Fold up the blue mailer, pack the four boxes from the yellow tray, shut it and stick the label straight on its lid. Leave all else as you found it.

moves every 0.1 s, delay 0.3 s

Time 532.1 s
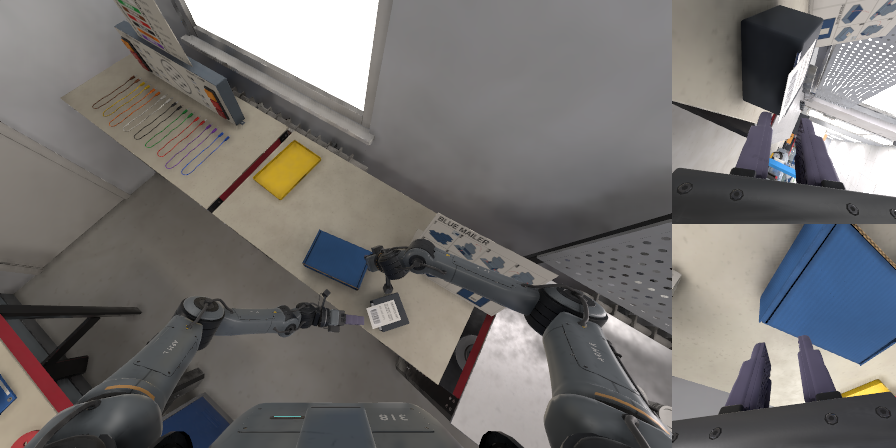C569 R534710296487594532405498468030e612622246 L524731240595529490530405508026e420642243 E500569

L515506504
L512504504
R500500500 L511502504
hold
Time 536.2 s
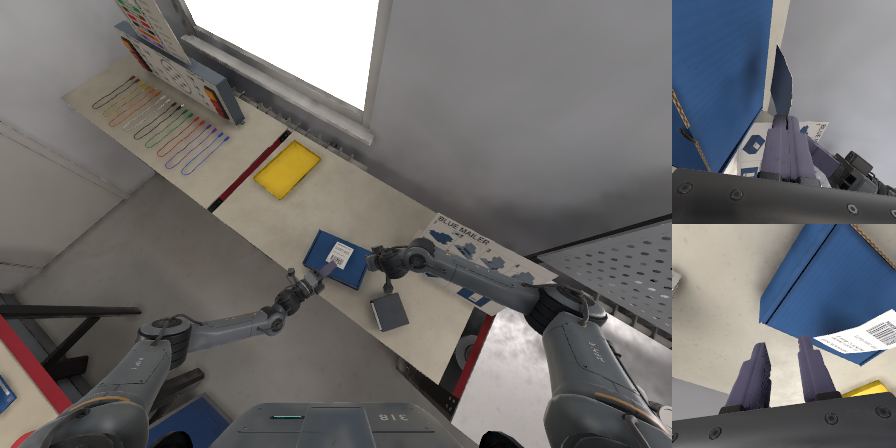C569 R534710296487594531405498468030e612622247 L499717293572522566510403522000e405642232 E500569

R493503504497507501500 L500510499
R484507509494515501500 L498520498
R480508511493518501500e468514514 L497520497500499500500
R481508510493517501500 L498516497
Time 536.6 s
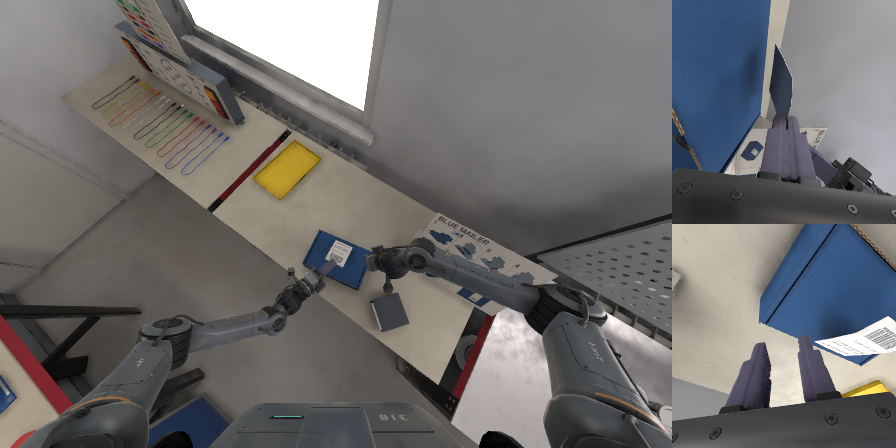C569 R534710296487594531405498468030e612622247 L499717293570523567510403522000e405642232 E500569

R483507510492517501500 L500514497
R482508510492517501500 L498513497
R481507510493517501500 L498513497
R481507510493518501500 L499512497
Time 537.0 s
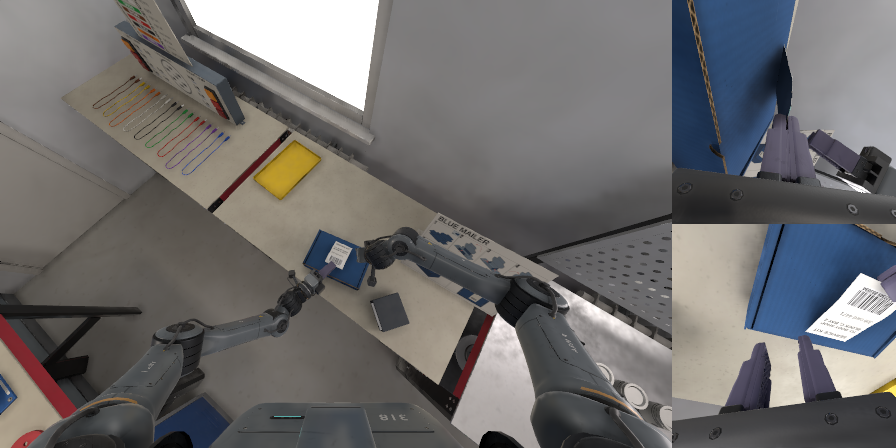C569 R527714301492597524401494492030e600628252 L498725292570522568510403522000e411646229 E500569

R481508510493518501500 L500507498
R481508511493516501500
R482512510494513501500
R484516508494510499500
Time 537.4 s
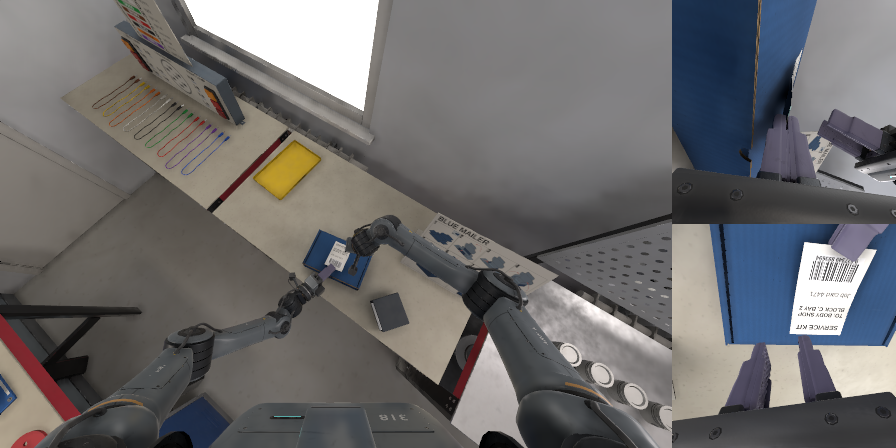C569 R519717305495599514402492519030e585632256 L498730291570522568510403522000e417648226 E500569

R486522506495506498500
R486526505496502497500
R492523503497500497500
R496515502 L500500500500500500510
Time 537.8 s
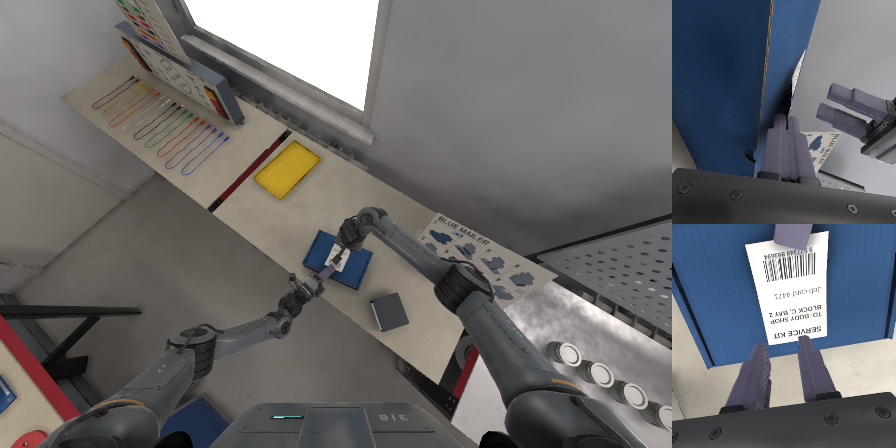C569 R511723309497600505408495540030e569633260 L497731291570522568510403522000e417648226 E500569

R501510501 L500499500500500500509
R500508501 L500498500
L500498500
R500503500 L500498500
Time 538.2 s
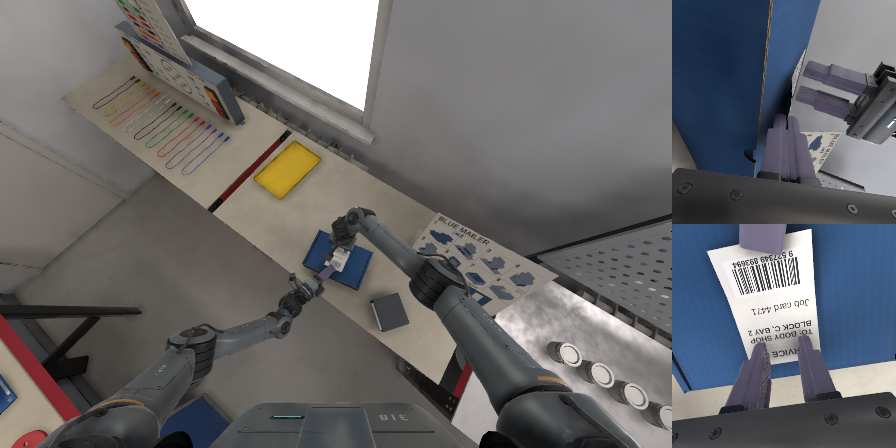C568 R505728316500600500408500540030e555627268 L496727295569523569510403522000e417644229 E500569

L500499499
L499499499
hold
L498499497
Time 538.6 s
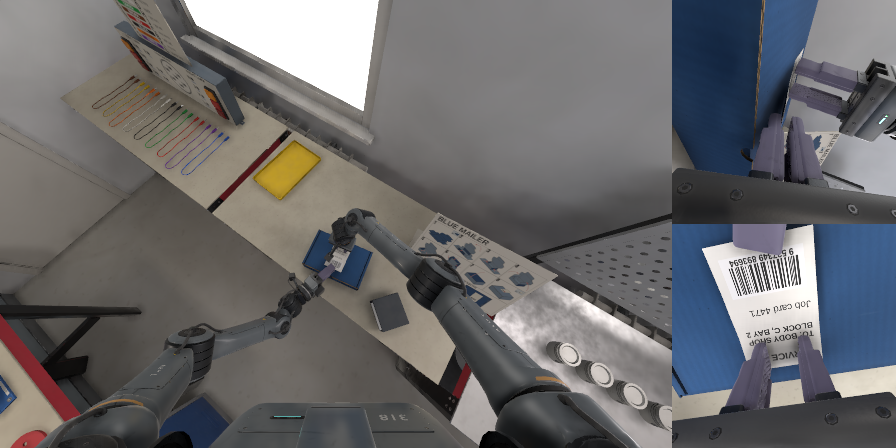C569 R507733311500600500409500541030e555631262 L497730291570523568510403522008e416648226 E500569

L495499489
L491499479
L489499475
L489500477e489498493
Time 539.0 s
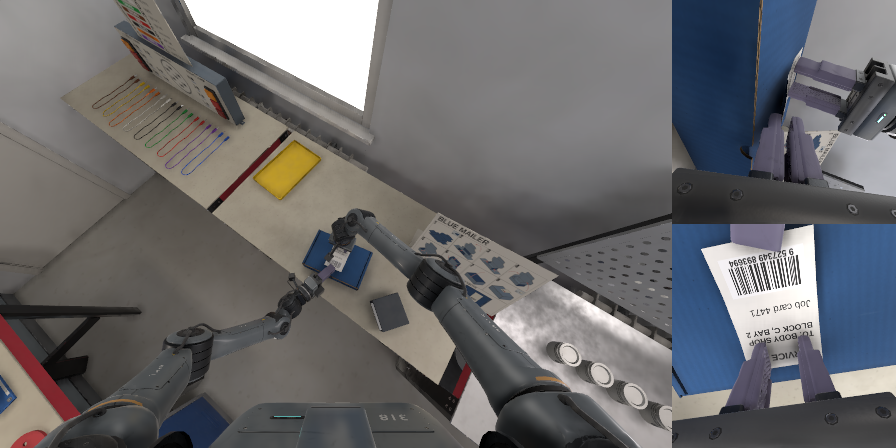C569 R507733311500600500409500541030e555631262 L497730290570523568510403522008e415648226 E500569

L492508484
L495518491
L499522496
L501521500
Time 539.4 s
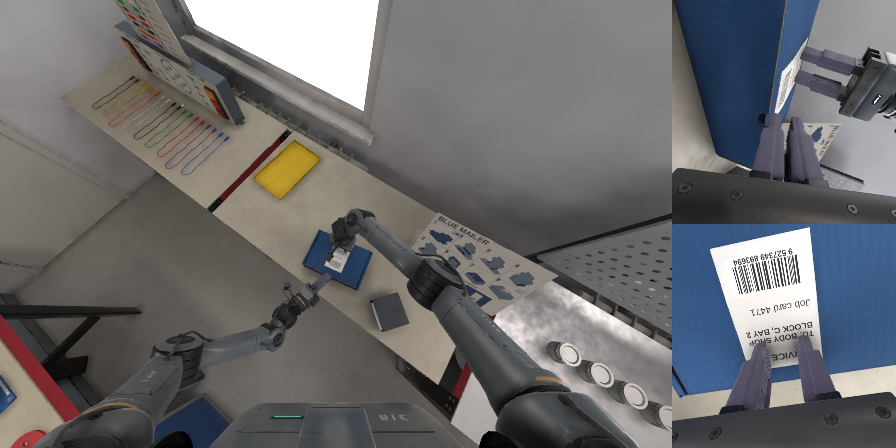C569 R507733311500600500409500541030e555631262 L493729280570523568510403522008e410647222 E500569

L503514505
L504507508
L502503507
L500501502
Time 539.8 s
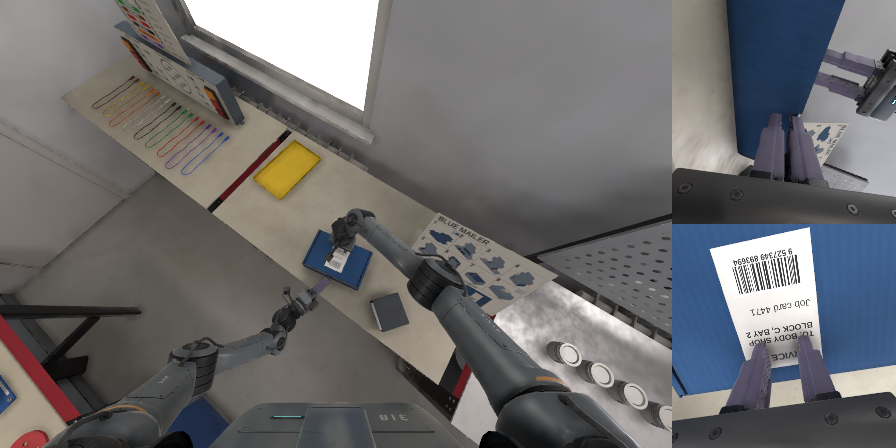C569 R507733311500600500409500542030e555631262 L492738278570522568510403522008e420651218 E500569

hold
hold
R498502496
R496502490500500500500
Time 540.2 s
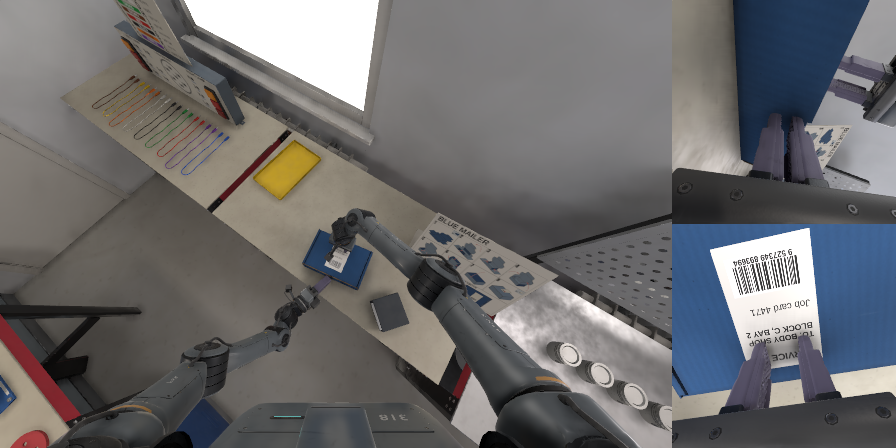C569 R507733311500600501409500542030e555631262 L493739280570522568510403522008e425651218 E500569

R494502484501500499500
R493502483
R493502483
R494502485501500500500
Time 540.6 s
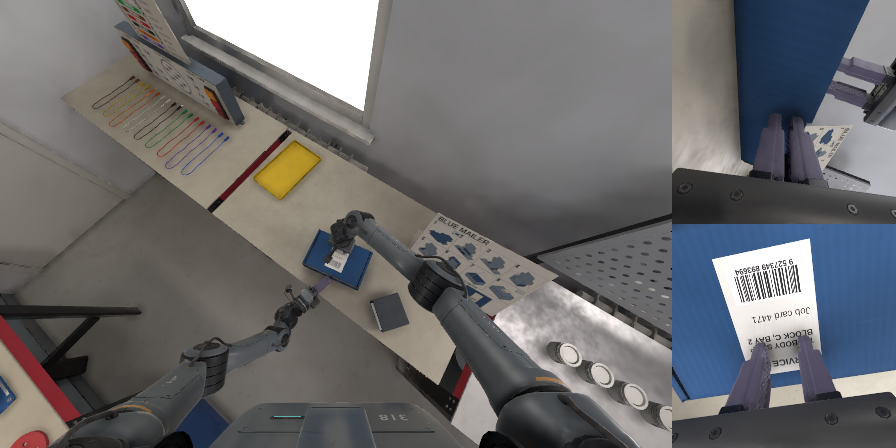C569 R506733309501600501409500542030e556632261 L493739280570522568510403522008e424651218 E500569

R494502484
R494502485500500499500
R492502484501500499500
R492502485
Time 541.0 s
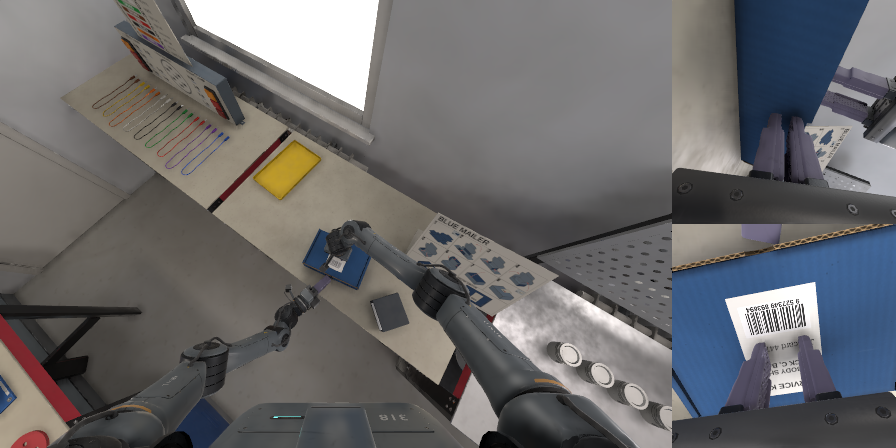C569 R503733302501600504409500542030e559635257 L493739281570523568510403522008e424651218 E500569

R494502483
R494503483501499499500
R495503489
R497503493500500500500
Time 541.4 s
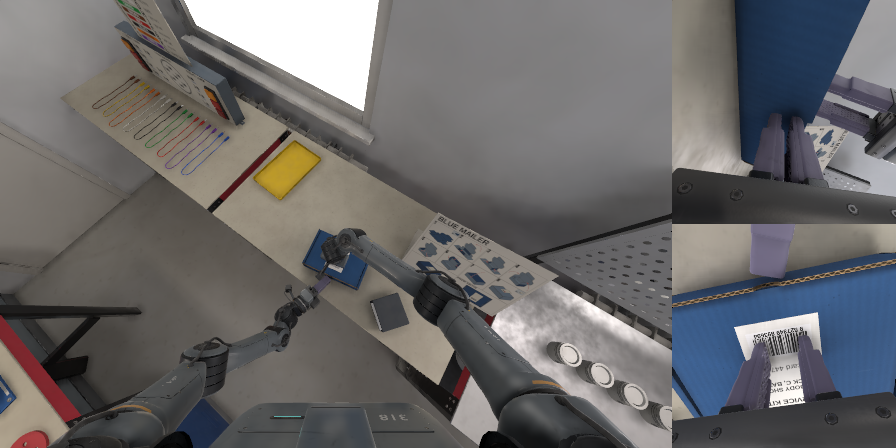C569 R500734296502600505409500542030e560638254 L493740280570523568510403522008e424651218 E500569

hold
hold
hold
R500489497 L492495492
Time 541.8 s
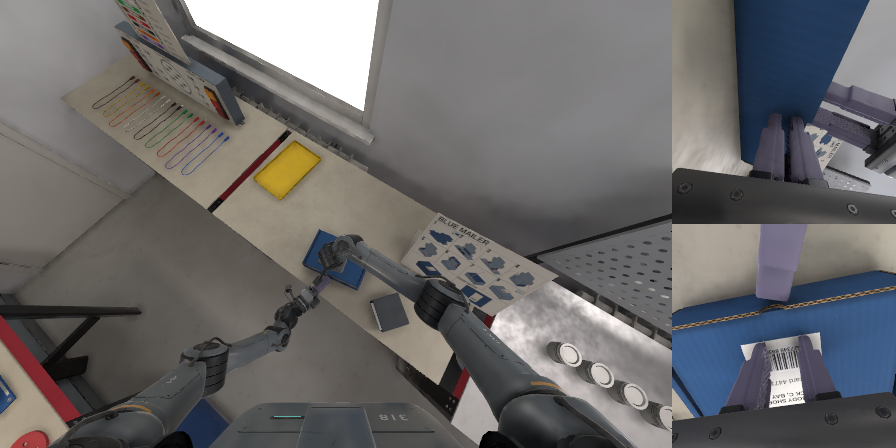C569 R498734292503600507409500542030e560639252 L493740280570522568510403522008e424651218 E500569

R502476495500500500540 L484489485498500500535
R512474492501498500540 L480485485493500498500
R526480486501496500540e530504490 L484480492489499496500
R539487480501494499540e540503487 L487477494485499496500
R545491476501493499540e545501483 L487475494483499496500
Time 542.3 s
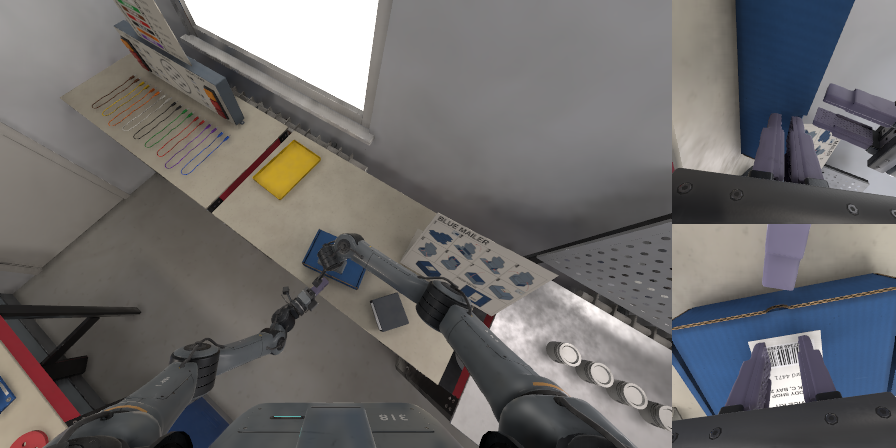C569 R498729291503600506409500542030e562640250 L489737277570523567510403523008e416650218 E500569

R546492475500493500536 L486475494483499495500
R547492474500493500500 L488476494483499494500
R547492474501493499500 L489478497483499495500
R546492474501493499500 L489480499483499495500
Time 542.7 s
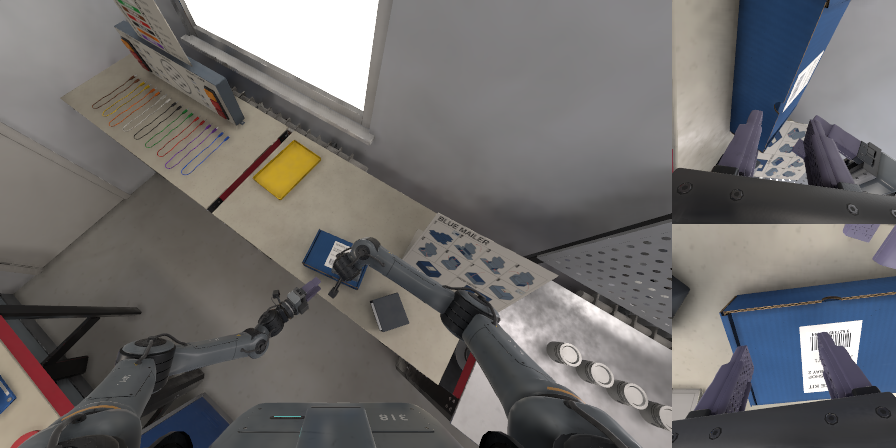C569 R513722282503600508406500534073e579642244 L482727274570534563504410543043e395640222 E500569

R546492474501493500500 L491484501483499495500
R546493474501493500500e550474479 L493489503483499495500
R547493474501493499500e549469480 L495493507483499495500
R545492474501493500500 L495496510483499495500
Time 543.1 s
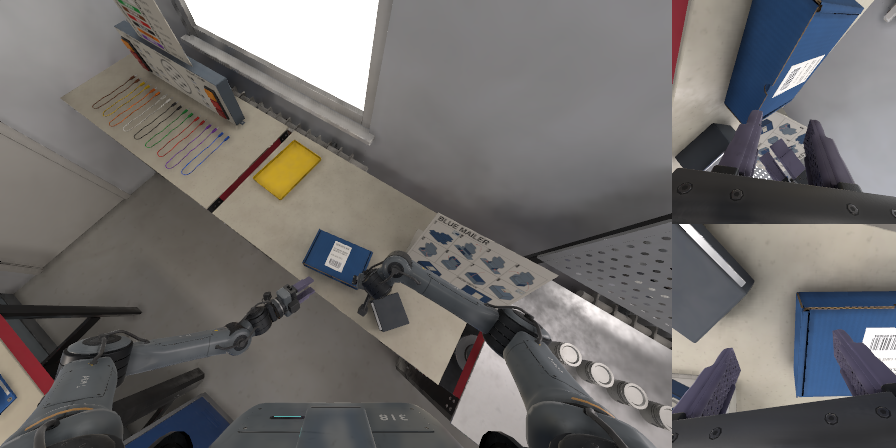C569 R533718270502599510403500523094e601638234 L477718273572544554497424565043e381628225 E500569

R545492473501493500500 L496499510483499495500e496490514
R546493473501493500500 L498501510483499495500
R546493474501493500500 L497501512483499495500
R542492476501493500500 L497500511483499495500
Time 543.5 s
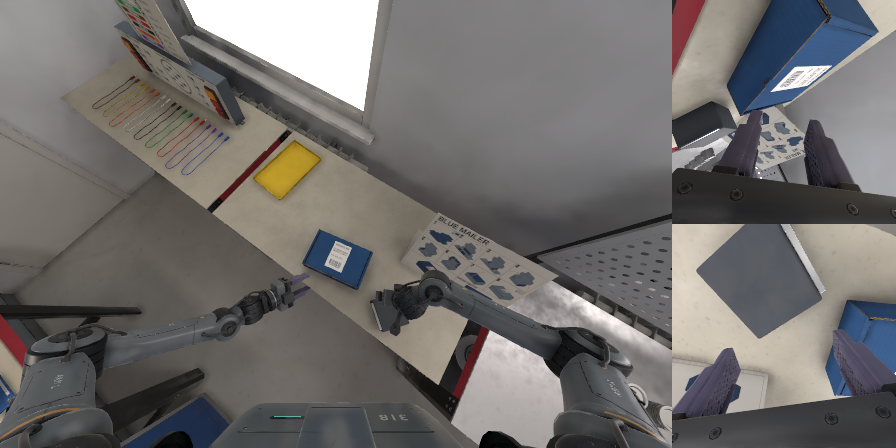C569 R553715259501599512401500513094e622625224 L474714275574551543490444583043e376621228 E500569

R525495485 L497500511483499496500
R508499495 L497500512483499496500
L496500512483498495500
L498500511483498495500
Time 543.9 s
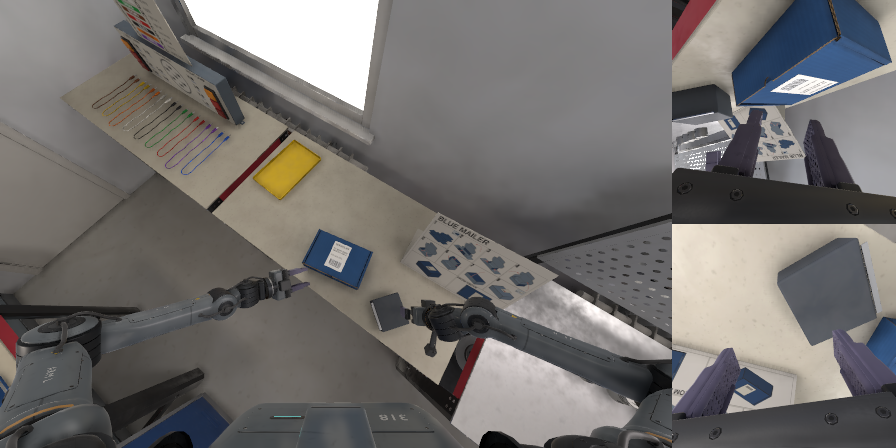C569 R573711247500599513400500502094e638605213 L473714280578555531485469594043e375618233 E500569

L499500510483499495500
L497499512483499495500
L497499512483499496500
L498499511483499496500
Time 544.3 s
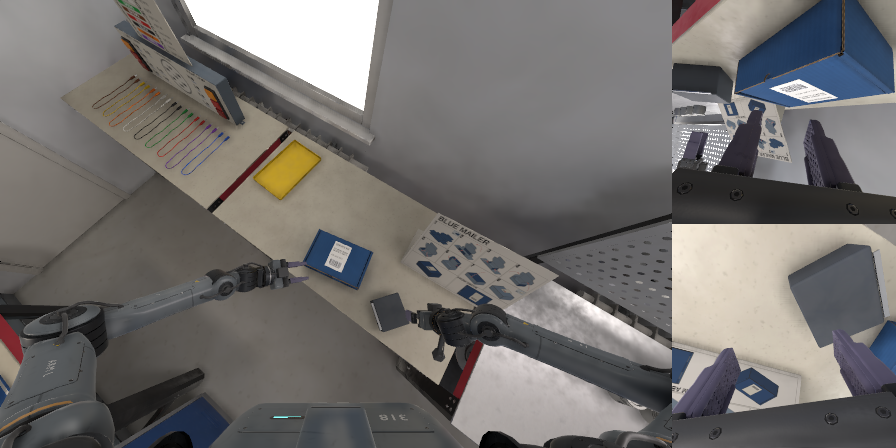C568 R574707252500599514400500500094e639598219 L471710289581556519480495598043e377613241 E500569

L498499511483499495500
L497499511483499495500
L497499512483499495500
L498499511484499496500
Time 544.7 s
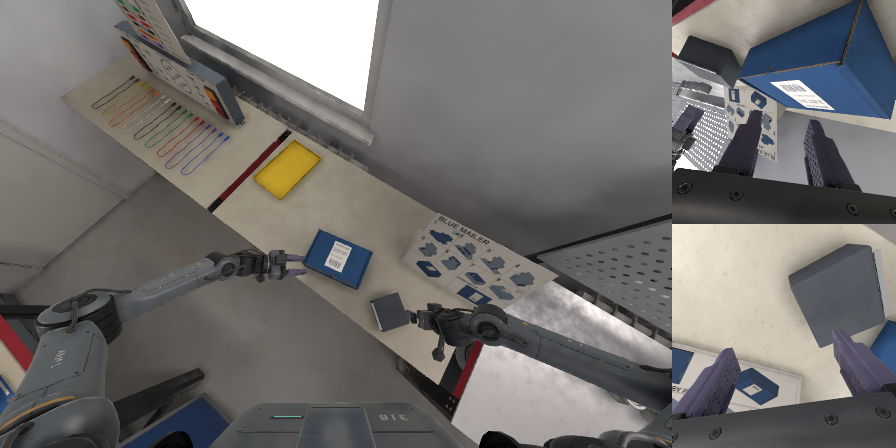C569 R575711246500599514400500501094e639602212 L471714290585553505480522595043e381618244 E500569

L499499506490499498500
hold
hold
hold
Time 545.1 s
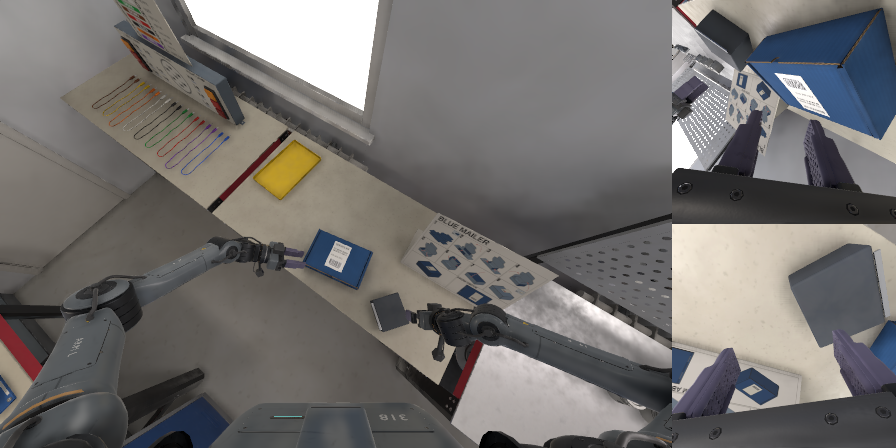C569 R575711246500599514400500501094e639602212 L470713295588547494481547586043e388620250 E500569

hold
B502500494
B507499484
B512497472
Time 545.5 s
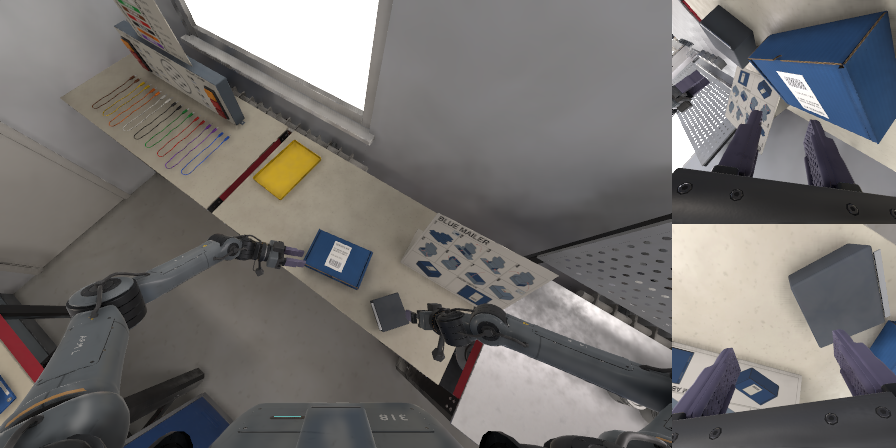C569 R575711246500599514400500501094e639602212 L470713295588546493481550584043e389620251 E500569

R501499502 B516496461
L501500501 B520495452
B524494443
B527493436
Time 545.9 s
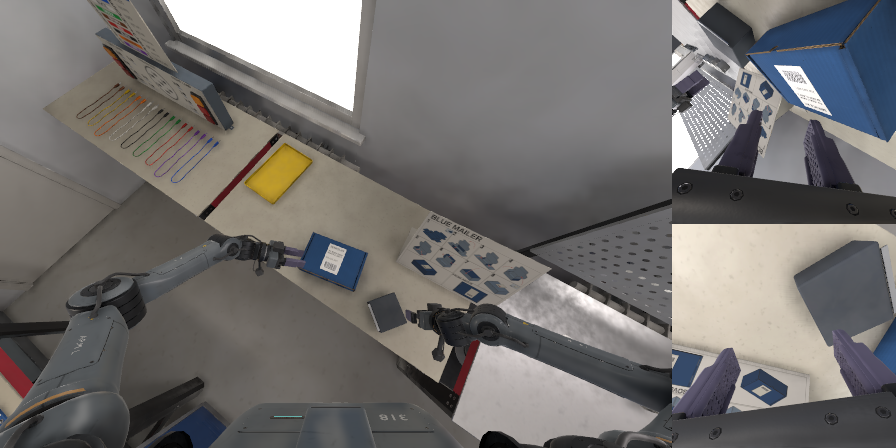C568 R577708249500599514400500503094e640599216 L472710300588546492482550585043e390617254 E500569

B529493430
B530492426
B531492424
B532492423
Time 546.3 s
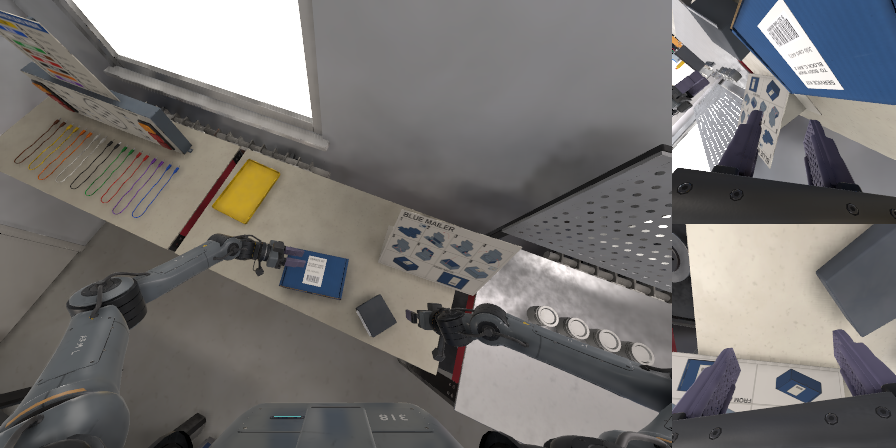C569 R576708245500599514400500503094e638600212 L472710297588546491482550585043e388617250 E500569

B531492424
B530492428
B528492433
B525493438
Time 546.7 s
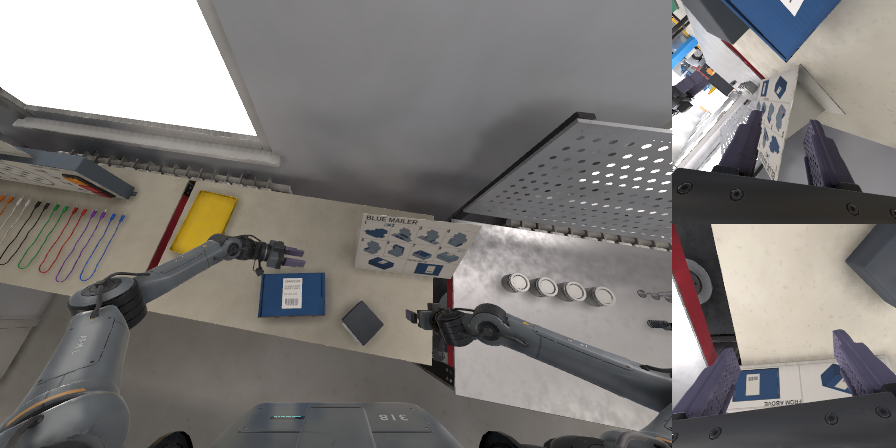C569 R577707247500599514400500503094e640599215 L473710298588546492482550585043e390617251 E500569

B522495446
B519496455
B515497465
B510498476
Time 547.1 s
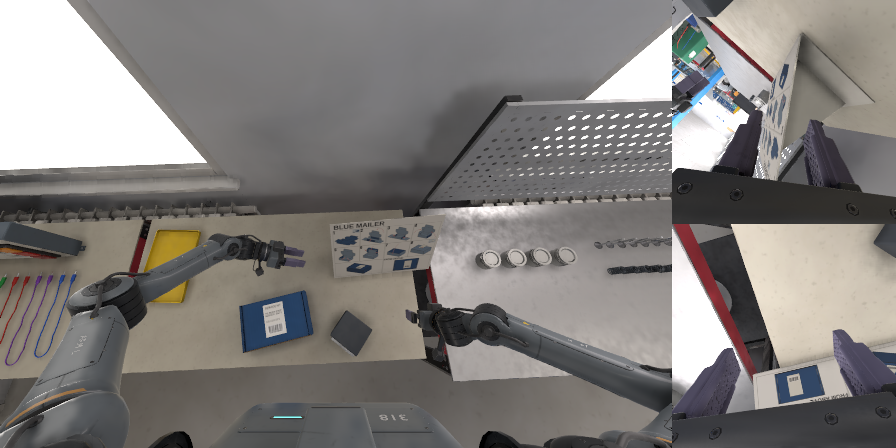C568 R576709253500599514400500503094e639600220 L472711303588546492482550585043e389618257 E500569

B505499487
hold
hold
hold
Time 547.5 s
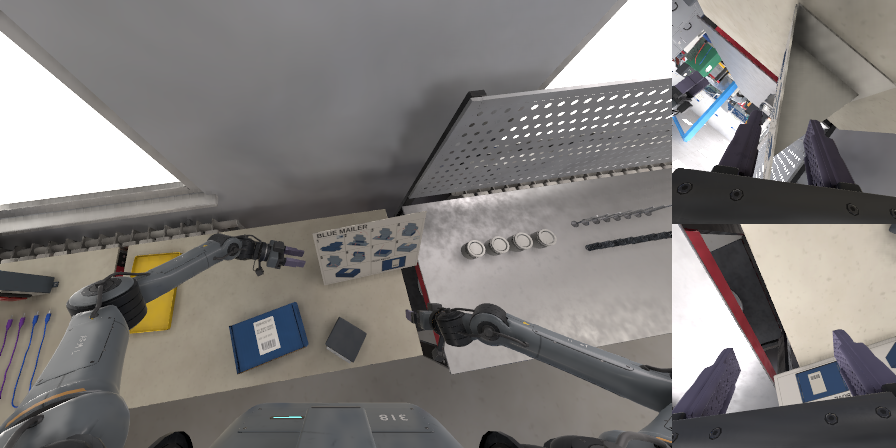C570 R577710244500599514400500499094e642602211 L471713291589546495479550584043e391620245 E500569

hold
R500500500
hold
hold
L510505499
